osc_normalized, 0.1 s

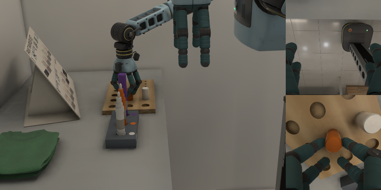R 463 -271 58, 0 -1 -100, -87 49 -1, 22, tips 19 -19 131, 19 20 132, -19 14 131, -19 -14 131. L 292 361 377, 0 0 -100, 0 -100 0, 112, tips 19 66 131, 19 -66 131, -19 -66 131, -19 66 131. Base. Camera 362 1048 560, 3 -93 -37, -100 -2 -4

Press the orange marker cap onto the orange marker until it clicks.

[0.000, 0.003, 0.012, 0.000, 0.000, 0.000, 0.90, 0.000, 0.016, -0.008, 0.000, -0.021, -0.011, 0.000, -0.023, -0.009, 0.000, 0.021, -0.009, 0.000, 0.000, 0.000, 0.000, 0.000, 0.000, -1.00, 0.000, 0.000, 0.000, 0.000, 0.000, 0.000, 0.000, 0.000, 0.000, 0.000, 0.000, 0.000, 0.000, 0.000, 0.000]
